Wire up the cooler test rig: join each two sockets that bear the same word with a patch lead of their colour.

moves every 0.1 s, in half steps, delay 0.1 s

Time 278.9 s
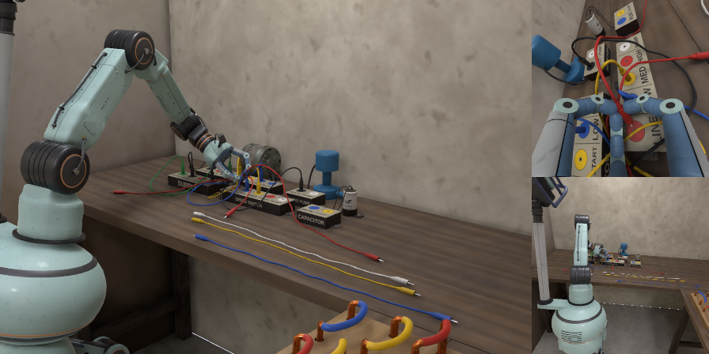C515 R483624695572560466432571480008t500487632i511506634m491499632e411525660

R506506497i483490488
hold
hold
hold
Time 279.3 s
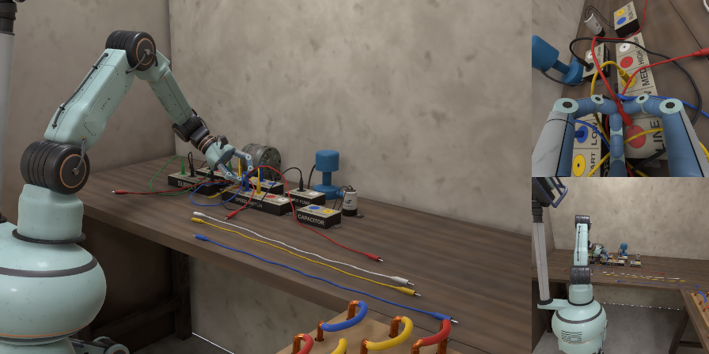C515 R485624694572560466432571480008t500486632i511506634m491498632e412525660

hold
hold
hold
R496500501
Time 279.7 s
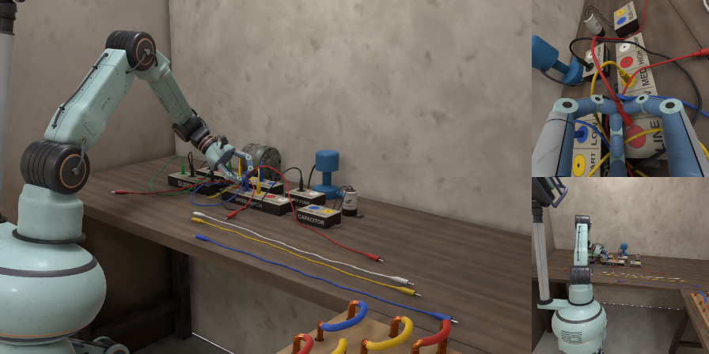C515 R485624694572560466432571480008t500486632i511506634m491498632e412525660

R493500505
R493502505
R493504505t500509494
R493504505
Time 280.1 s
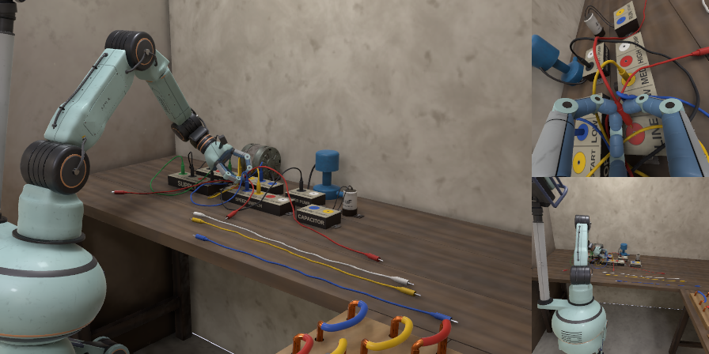C515 R484624694572560466432571480008t500486632i511506634m491498632e411525660

R493504505
R495504503
R498504502
R495502503498502502500
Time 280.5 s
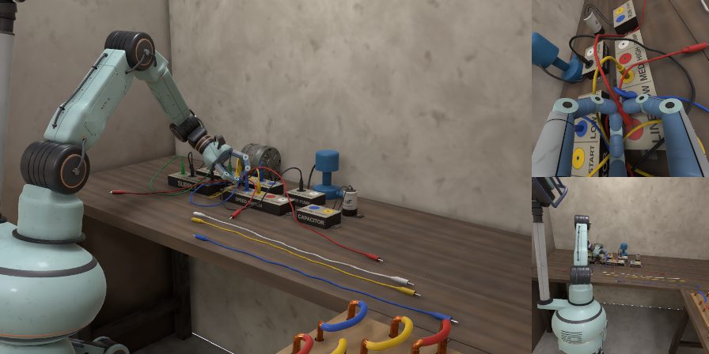C515 R483625695572560466432571480008t500486632i511506634m491498632e411525661

R491498507495502505500
R489496509495504507500
R486496510497504508500
R484498510497506506500
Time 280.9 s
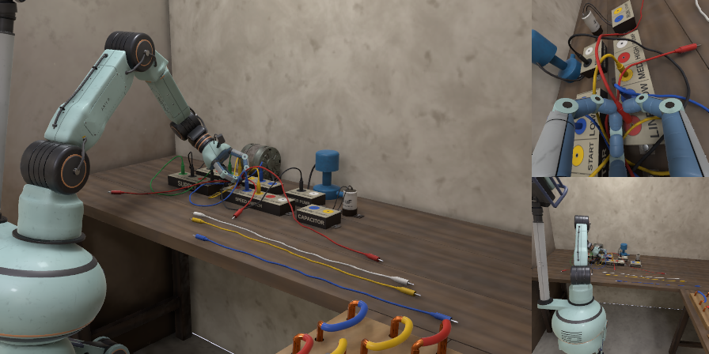C515 R481624696570561463430568480008t500486632i511505634m491498632e411526662

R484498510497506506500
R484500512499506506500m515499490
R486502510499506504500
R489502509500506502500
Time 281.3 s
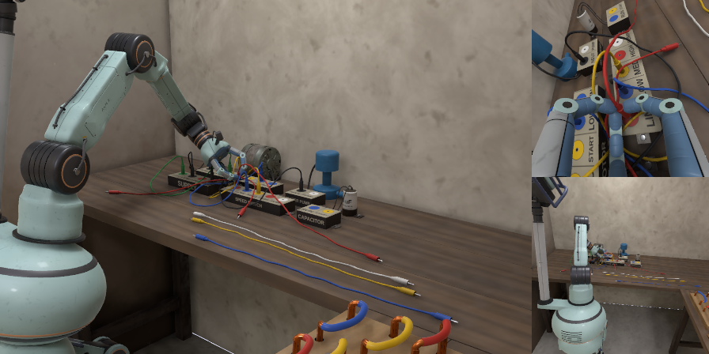C515 R478624698566563459426565482008t500486633i511506634m491497632e410527663

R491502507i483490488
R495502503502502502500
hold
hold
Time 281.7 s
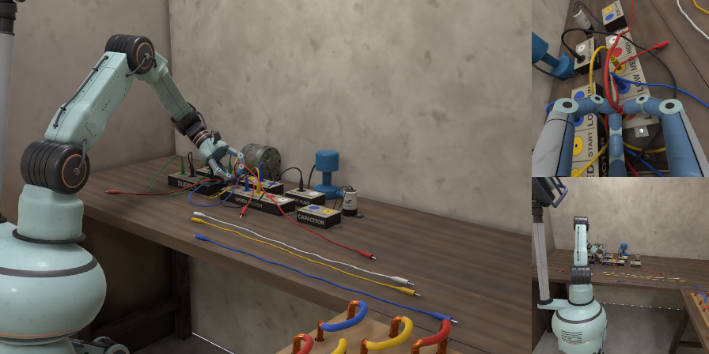C515 R477624699564564457425564484008t500486633i510507634m491497632e410528664

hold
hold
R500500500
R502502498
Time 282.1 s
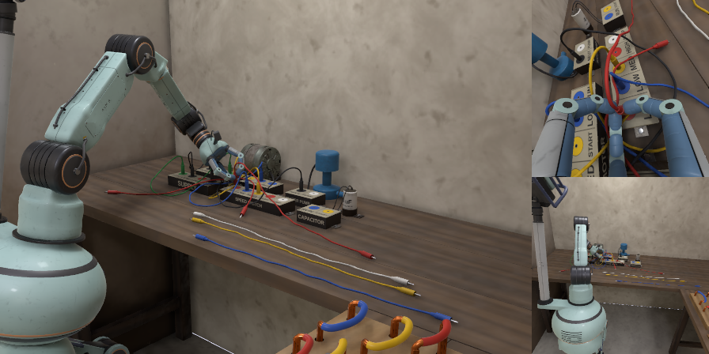C515 R477624699563564457425564484008t500486633i510507634m491497632e410528664

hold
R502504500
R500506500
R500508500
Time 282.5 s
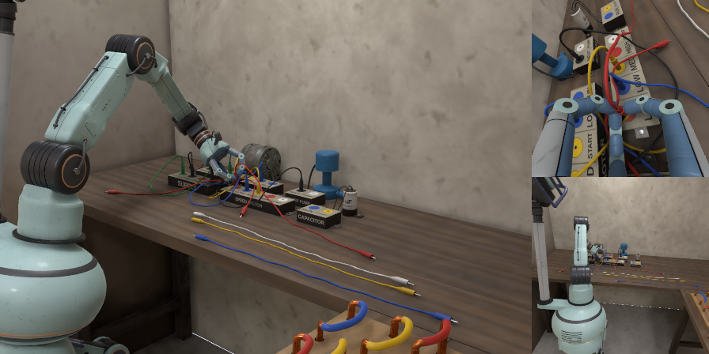C515 R477624698563565457424564484008t500486633i510507634m491497632e411528664

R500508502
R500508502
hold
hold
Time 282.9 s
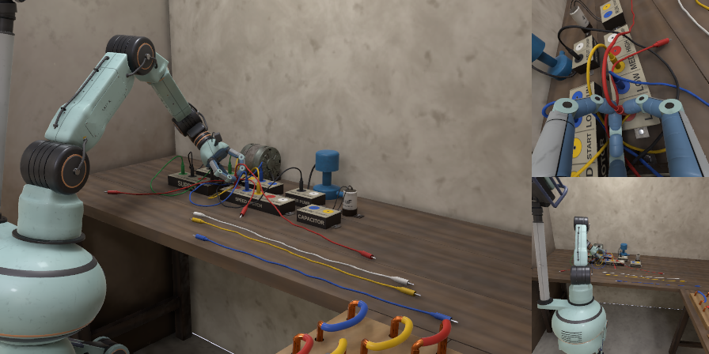C515 R477625698563565458424564485008t500486633i511506634m491497632e411528664

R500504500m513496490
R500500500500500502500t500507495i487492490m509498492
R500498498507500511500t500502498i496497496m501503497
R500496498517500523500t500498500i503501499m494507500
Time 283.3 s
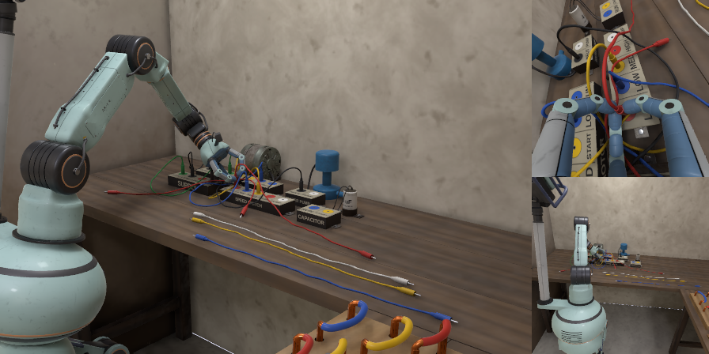C515 R477625698562566458423562485008t500486633i510506634m491497632e411528664

R500492498524502534500i504502499m493508500
R501490496527502540500t500497501i504502499m493509501
R501488496530502545500t500499500m498510501
R501488496532502545500i501500500m500506501
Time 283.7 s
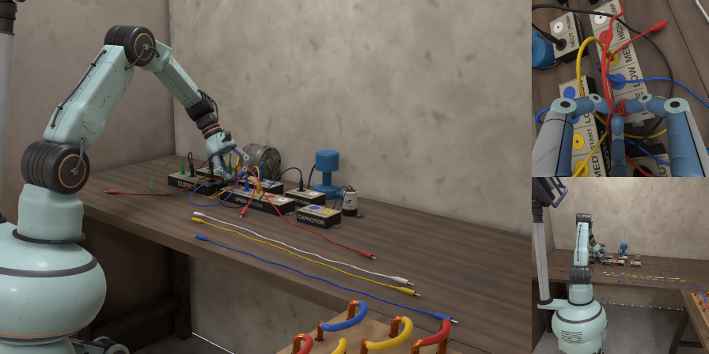C515 R477624698542586471409542495017t500483633i514508632m484505632e412522656

R502490498532502545500m502502500
R502494498530500543500i499500500m501499500
R502496500527500536500
R500498500522502531500
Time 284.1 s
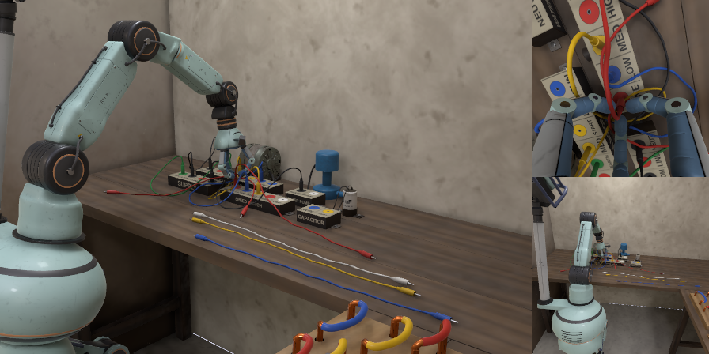C515 R477623698512599492401512503018t500483632i515508632m485509632e417518648

R498500500513500520500
hold
hold
R500500500
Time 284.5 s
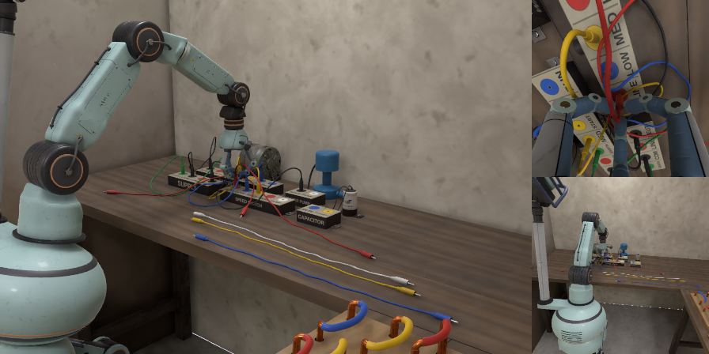C515 R476622698500600500400500503017t500483632i514509632m485509632e420519645

hold
hold
Rt500494500i506503500m495503500
Rt500488500i510505500m491505500
Ri509505500
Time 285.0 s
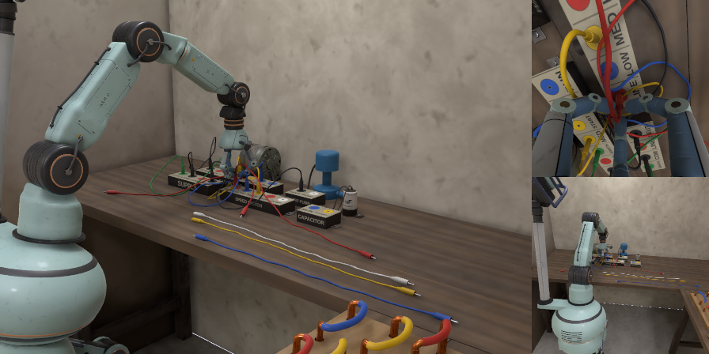C515 R476622698500600500400500503020t500482632i515509632m484509632e420519645

hold
Rt500499500
hold
Rm499500500
